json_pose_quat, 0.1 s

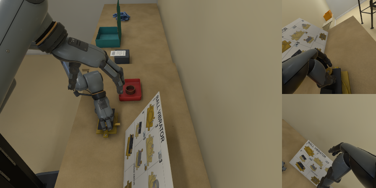R 483 -147 473, 0 0 -100, 100 0 0, 96, tips 17 -13 122, 29 106 123, 6 107 125, -18 107 121. L 446 52 61, -1 0 -100, -37 93 0, 30, tips 19 -22 123, 25 -67 124, 6 -69 123, -13 -42 57. Base. Camera 551 -532 778, 9 73 -68, 99 -13 -1
{"right": {"position": [0.483, -0.147, 0.473], "rotation": [0.001, -0.707, -0.707, 0.000], "gripper": 0.096, "thumb": [0.017, -0.013, 0.122], "index": [0.029, 0.106, 0.123], "middle": [0.006, 0.107, 0.125], "ring": [-0.018, 0.107, 0.121]}, "left": {"position": [0.446, 0.052, 0.061], "rotation": [0.005, 0.189, -0.982, 0.000], "gripper": 0.030, "thumb": [0.019, -0.022, 0.123], "index": [0.025, -0.067, 0.124], "middle": [0.006, -0.069, 0.123], "ring": [-0.013, -0.042, 0.057]}, "base": [0.000, 0.000, 0.000]}

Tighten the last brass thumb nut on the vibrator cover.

{"right": {"position": [0.483, -0.148, 0.474], "rotation": [0.000, -0.707, -0.707, 0.000]}, "left": {"position": [0.448, 0.050, 0.063], "rotation": [0.001, 0.413, -0.911, 0.003], "gripper": 0.032, "thumb": [0.018, -0.022, 0.124], "index": [0.025, -0.070, 0.125], "middle": [0.006, -0.071, 0.124], "ring": [-0.013, -0.041, 0.061]}}
